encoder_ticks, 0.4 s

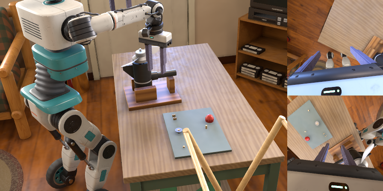R joints 54 130 -51 119 115 -88 -18, 203 -524 228, 0 1 -100, -25 97 1, 51. L joints 114 9 -91 80 113 -96 73, 440 -11 280, 0 0 -100, 0 -100 0, 128. Torso joints 328. Base. Camera -701 -1515 924, 54 66 -52, 74 -67 -8
2668,3526,1463,3402,3352,1050,1841,51,3344,2146,1010,2958,3333,953,2874,128,328,0,0,2048

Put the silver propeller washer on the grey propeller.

2693,3512,1268,3301,3268,1158,1682,51,3344,2145,1010,2957,3333,953,2873,128,328,0,0,2048
